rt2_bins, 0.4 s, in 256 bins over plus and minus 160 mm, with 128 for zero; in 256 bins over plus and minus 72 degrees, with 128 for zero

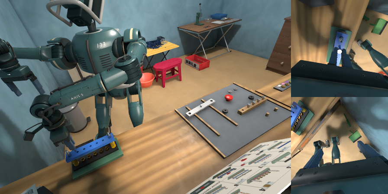R 329 -255 310, 0 0 -100, 0 -100 0, 110. L 505 -28 156, 0 -1 -100, -86 -50 0, 14. Base. Camera 826 359 623, -79 -13 -60, -7 99 -13

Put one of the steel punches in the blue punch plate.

0 128 128 128 128 128 128 0 127 129 126 128 128 128 237 128 128 128
